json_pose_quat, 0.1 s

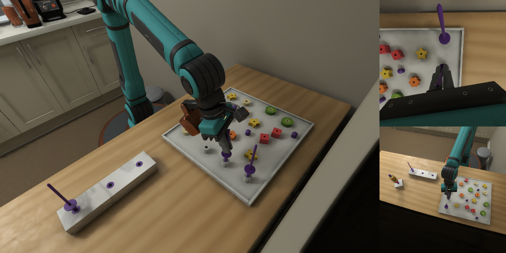R 741 -12 94, 32 12 -94, 34 -94 0, 5. Camera 974 -306 540, -58 42 -70, 63 77 -6
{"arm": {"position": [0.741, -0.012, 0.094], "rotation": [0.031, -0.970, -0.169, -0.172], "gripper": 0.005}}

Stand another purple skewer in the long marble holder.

{"arm": {"position": [0.741, -0.012, 0.115], "gripper": 0.000}}
